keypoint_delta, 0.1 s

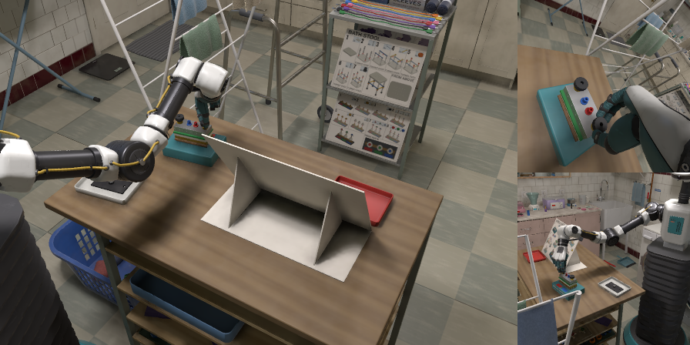R -166 865 1248, 0 100 -2, -27 1 96, 19, tips 16 29 124, 24 64 125, 6 63 125, -10 42 56, -22 42 51. Base. Camera 993, 0 65 76, 100 1 0

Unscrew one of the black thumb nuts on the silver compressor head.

R499499500501501517501500487t500502499i500499500m500499499r500500500l500500500 B500500500
